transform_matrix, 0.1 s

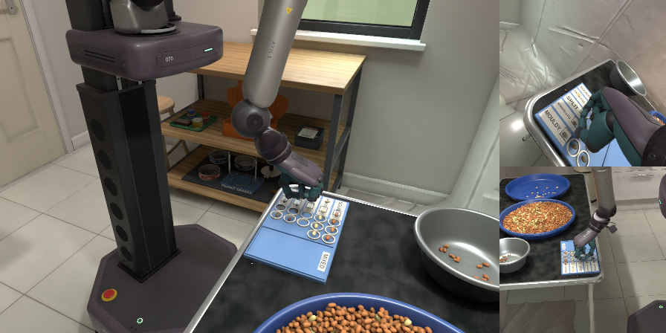R 448 61 27, 2 2 -100, 84 55 2, 0, tips 18 38 106, 19 52 107, 6 43 69, -10 41 61, -22 40 56. Base. Camera 713 -513 486, -50 70 -51, 81 59 1
matrix: -0.545 0.838 0.017 0.448 0.838 0.545 0.017 0.061 0.005 0.024 -1.000 0.027; gripper: 0.000; thumb: 0.018 0.038 0.106; index: 0.019 0.052 0.107; middle: 0.006 0.043 0.069; ring: -0.010 0.041 0.061; little: -0.022 0.040 0.056
base: 0.000 0.000 0.000

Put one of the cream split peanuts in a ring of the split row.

matrix: -0.268 0.963 0.025 0.469 0.963 0.268 0.003 0.046 -0.004 0.025 -1.000 0.020; thumb: 0.018 0.039 0.105; index: 0.019 0.050 0.106
